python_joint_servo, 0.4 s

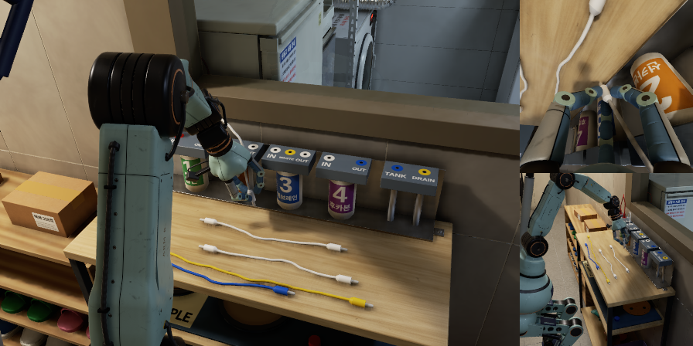R joints -15 9 105 -32 46 33, 508 47 73, 26 -27 -93, 97 8 25, 15, tips 0 -15 147, 13 8 147, -14 8 147. Torso joints 53. Base. Camera -277 -303 718, 76 31 -57, 34 -94 -5
arm.servo_j([-0.269, 0.162, 1.824, -0.560, 0.810, 0.577])
arm.gripper.move(0.015)
arm.move_thumb(0.000, -0.015, 0.147)
arm.move_index(0.013, 0.008, 0.147)
arm.move_middle(-0.014, 0.008, 0.147)
torso.move(0.053)
base.move(0.000, 0.000, 0.000)

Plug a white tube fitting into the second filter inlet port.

arm.servo_j([-0.269, 0.159, 1.822, -0.556, 0.814, 0.574])
arm.gripper.move(0.000)
arm.move_thumb(0.000, 0.000, 0.140)
arm.move_index(-0.004, -0.002, 0.135)
arm.move_middle(0.005, -0.002, 0.136)
